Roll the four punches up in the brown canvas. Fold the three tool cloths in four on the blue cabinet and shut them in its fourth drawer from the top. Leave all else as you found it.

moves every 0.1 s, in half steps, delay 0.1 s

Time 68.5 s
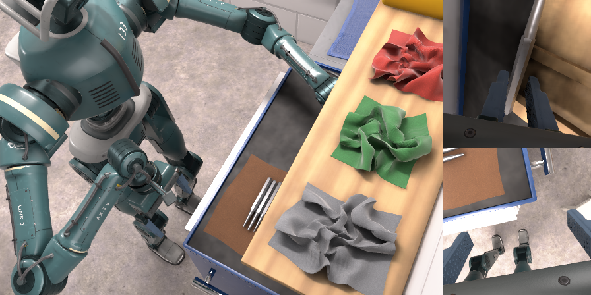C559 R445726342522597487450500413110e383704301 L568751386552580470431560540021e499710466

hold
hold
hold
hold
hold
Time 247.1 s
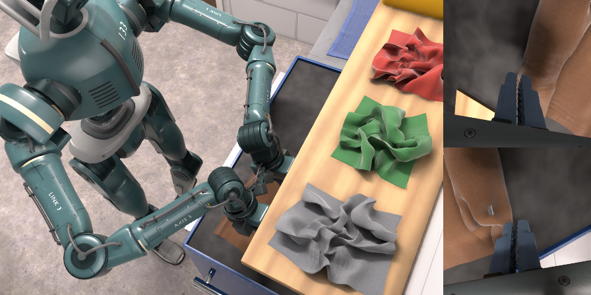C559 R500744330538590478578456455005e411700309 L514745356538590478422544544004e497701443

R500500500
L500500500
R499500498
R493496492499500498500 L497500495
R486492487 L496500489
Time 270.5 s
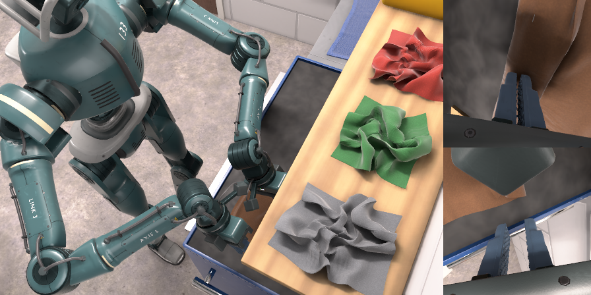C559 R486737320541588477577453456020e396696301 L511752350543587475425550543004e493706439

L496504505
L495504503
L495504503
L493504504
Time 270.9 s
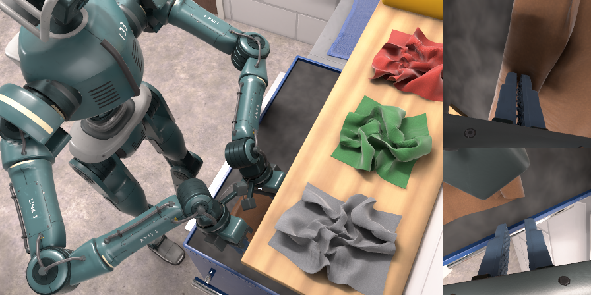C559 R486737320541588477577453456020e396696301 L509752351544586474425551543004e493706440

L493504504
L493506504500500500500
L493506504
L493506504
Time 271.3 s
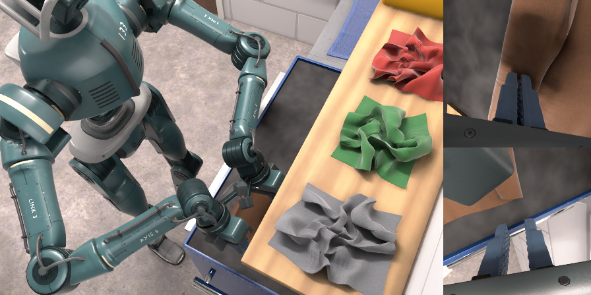C559 R486737320541588477577453456020e396696301 L508752351545586474426552543003e494707440

L493506504
L493506504
L493506504500500500500
L491506505
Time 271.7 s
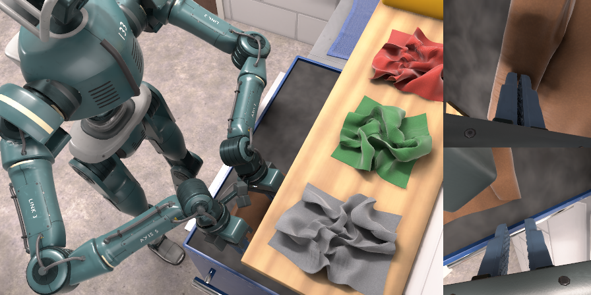C559 R486737320541588477577453456020e396696301 L507752352545585474426552542003e494707441

L493506504
L493506504
L493504504
L493504504
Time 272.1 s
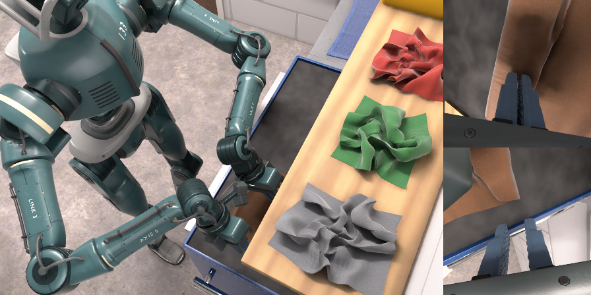C559 R486737320541588477577453456020e396696301 L505752353545585474426552542004e494708442

L495504503
L495502503
L495502503501500497500
L495502503
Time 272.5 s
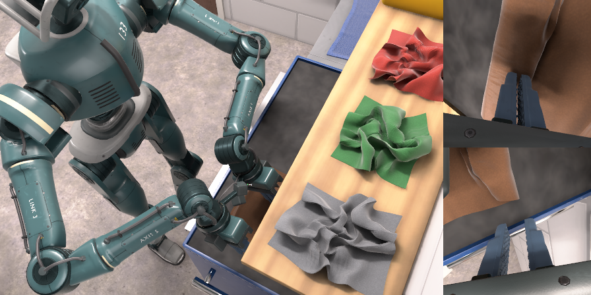C559 R486737320541588477577453456020e396696301 L504753354545585474426552542004e494708442

L495502503
hold
hold
L500494500499500503500
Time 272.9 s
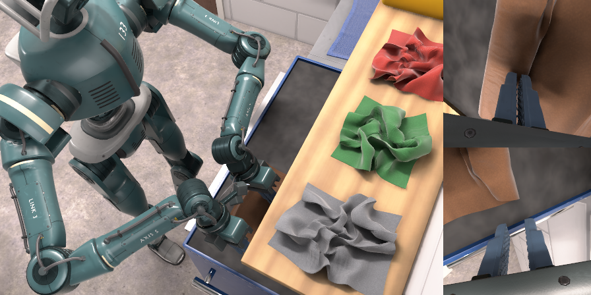C559 R486737320541588477577453456020e396696301 L503753354546585474426553543004e494708442

L502488499501500506500
L503484498505500509500
L506484494506500510500
L513488490508500514500
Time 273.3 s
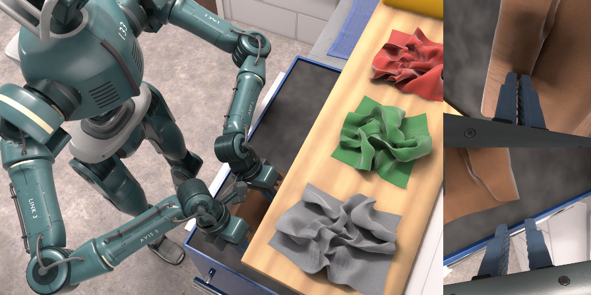C559 R486737320541588477577453456020e396696301 L504750354541588476424548544004e494706441

L522492487509500516500
L524498486508500514500
L524500486506500515500
L519504489508500514500
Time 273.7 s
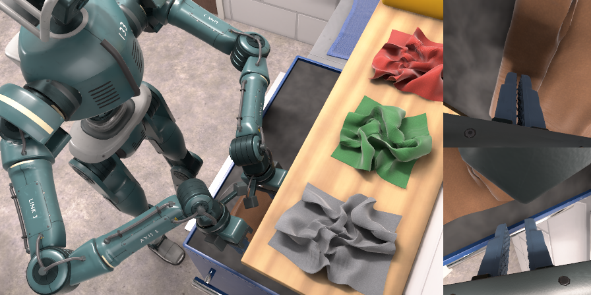C559 R486737320541588477577453456020e396696301 L509749351530594482419535547004e493703435

L514508492507500512500
L509510495505500509500
L505510497503500505500
L502506499502500503500
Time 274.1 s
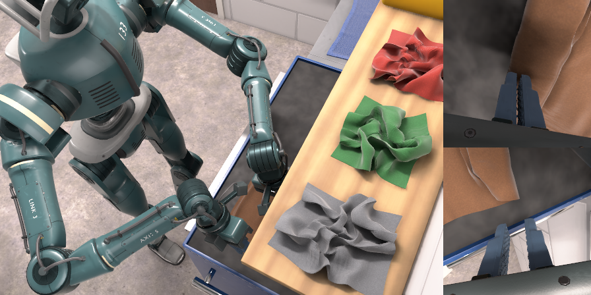C559 R486737320541588477577453456020e396696301 L511751350523596487416526548004e491702431

hold
hold
hold
L500502500
L500504500
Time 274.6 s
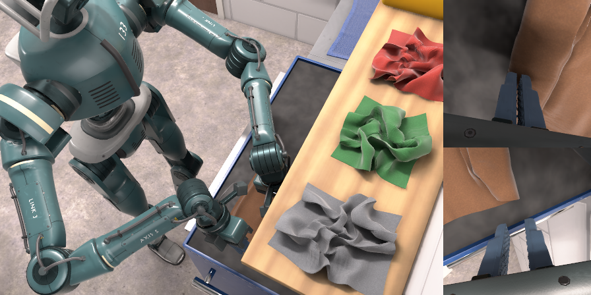C559 R486737320541588477577453456020e396696301 L511751349522597487416526548004e490702431

L500506500
L500506500
L500504500
L500504500
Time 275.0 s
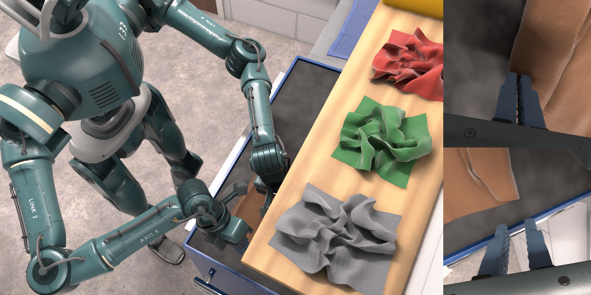C559 R486737320541588477577453456020e396696301 L511753350522597487416526548004e490702431

L497506502501500502500
L493506504502500503500
L491506505502500503500
L491506505502500503500
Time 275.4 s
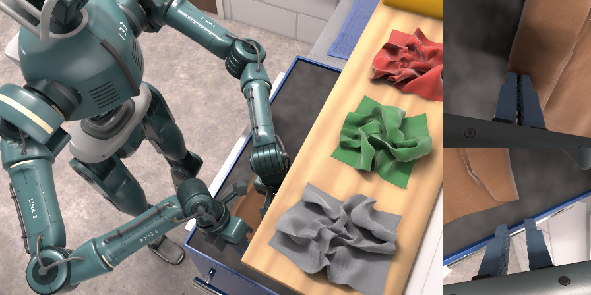C559 R486737320541588477577453456020e396696301 L511753350521597488416524548004e490703431

L491506505503500505500
L491506505503500505500
L491506505503500505500
L490506506503500505500
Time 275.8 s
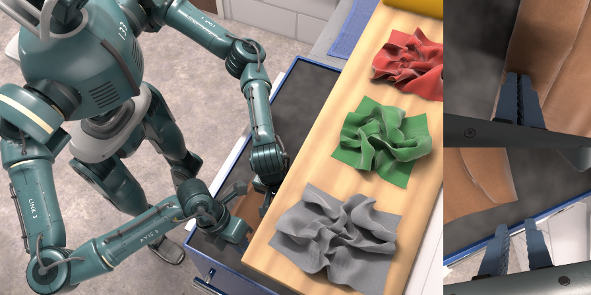C559 R486737320541588477577453456020e396696301 L509753351518598489415521549003e490703431

L490506506503500505500
L491508505503500505500
L492506507
L492506507502500503500
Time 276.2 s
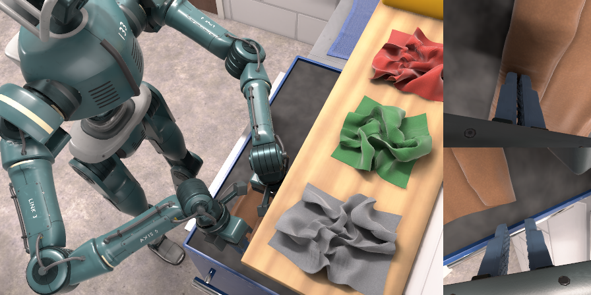C559 R486737320541588477577453456020e396696301 L507753352515598491415518549004e490703432

L494506506503500505500
L494506506505500504500
L492506507505500504500
L492504507503498505500
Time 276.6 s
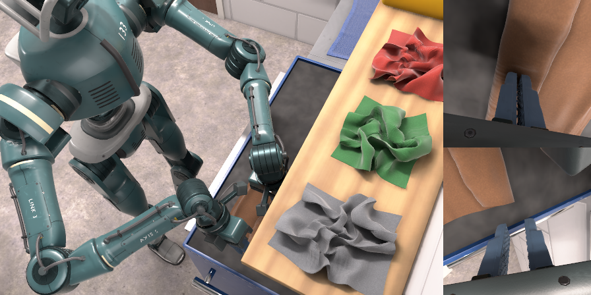C559 R486737320541588477577453456020e396696301 L505753353512599493414514550004e490703431

L491504505
L493504504502500503500
L494504506503500505500
L491504505503500505500
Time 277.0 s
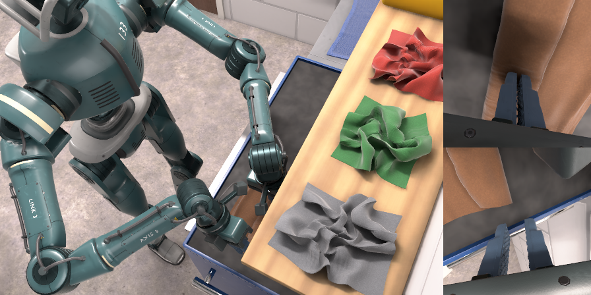C559 R486737320541588477577453456020e396696301 L504753354509599494414511550004e490703431

L491504505
L491504505502500503500
L492504507503500505500
L491504505503500505500
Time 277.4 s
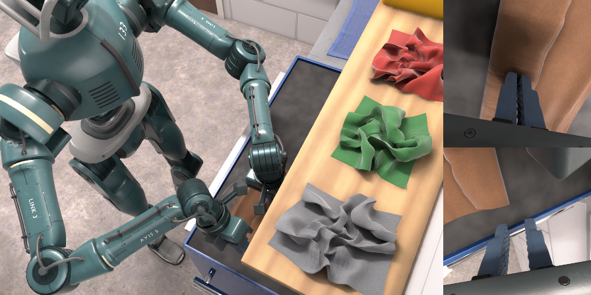C559 R486737320541588477577453456020e396696301 L502753355506600496414508550004e490704432

L491504505504500502500
L491504505504500502500
L491504505503500505500
L493504504503500505500
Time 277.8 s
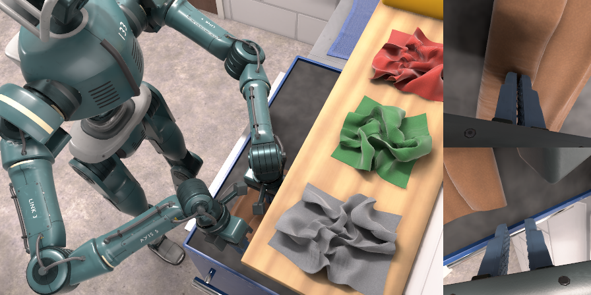C559 R486737320541588477577453456020e396696301 L500753356504600498413504550004e490704431

L493504504502500503500
L491504505502500503500
L492504507
L492502507
